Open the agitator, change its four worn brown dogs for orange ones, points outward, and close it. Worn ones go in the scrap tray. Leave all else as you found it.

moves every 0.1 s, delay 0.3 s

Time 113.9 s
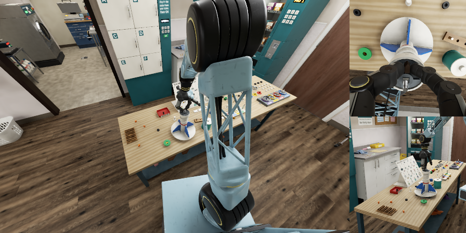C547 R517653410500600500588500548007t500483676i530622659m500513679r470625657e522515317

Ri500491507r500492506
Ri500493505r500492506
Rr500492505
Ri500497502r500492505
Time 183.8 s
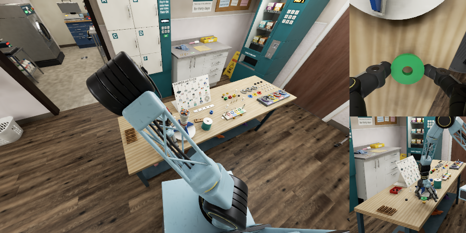C547 R484704372501600498558498418051t500461676i530607670m500536678r470607670e470538311

R521449519500489499500i500496502r500494503
R523449522500488499500
R523449522500487500500
R524449523500486500500
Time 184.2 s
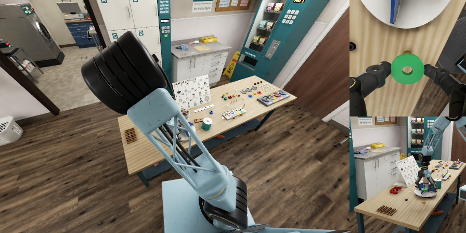C547 R488686376501600498564498423051t500461676i530601674m500536678r470600674e480527302

R525450523500486499500i500498500e525486494
R526452525500486499500
R527455527500484499500
R532463530500482500500i500499501
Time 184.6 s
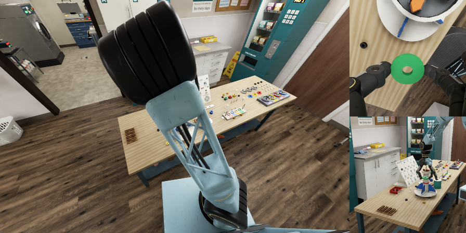C547 R499662386501600499578498438051t500461676i530598675m500536678r470595676e493518298

R533474531500482500500
R526491526500486500500
R516504517500491500500
R508507508500495499500
